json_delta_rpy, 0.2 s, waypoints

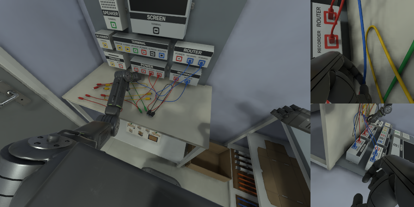R 502 -360 1056, 90 -8 -42, 9 100 0, 13, tips 15 22 90, 15 57 91, 6 36 62, -8 34 55, -18 33 50. L 664 389 869, 44 47 -77, -72 69 1, 0, tips 15 -32 91, 16 -45 92, 5 -38 53, -8 -35 48, -18 -34 43. Base. Head 21 52. Camera 123 25 1394, 57 22 -79, 35 -94 0

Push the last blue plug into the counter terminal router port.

{"right": {"position": {"x": 0.2, "y": 0.2, "z": -0.1}, "thumb": {"thumb_x": 0.1, "thumb_y": -0.5, "thumb_z": -0.3}, "middle": {"middle_x": 0.0, "middle_y": 0.0, "middle_z": -0.3}, "ring": {"ring_x": 0.0, "ring_y": 0.1, "ring_z": -0.3}, "little": {"little_x": -0.2, "little_y": 0.4, "little_z": -0.4}}, "left": {"position": {"x": -15.9, "y": -19.5, "z": -5.5}, "rotation": {"roll": -0.4, "pitch": -0.2, "yaw": -13.0}, "thumb": {"thumb_x": 1.0, "thumb_y": -10.0, "thumb_z": -5.0}, "index": {"index_x": 2.0, "index_y": 10.0, "index_z": -6.0}, "middle": {"middle_x": 0.0, "middle_y": 0.3, "middle_z": 0.3}, "ring": {"ring_x": -1.0, "ring_y": -1.0, "ring_z": -1.0}, "little": {"little_x": 0.0, "little_y": -1.0, "little_z": 0.0}}, "base": {"forward": 0.0, "left": 0.1, "turn_left": 0.0}}
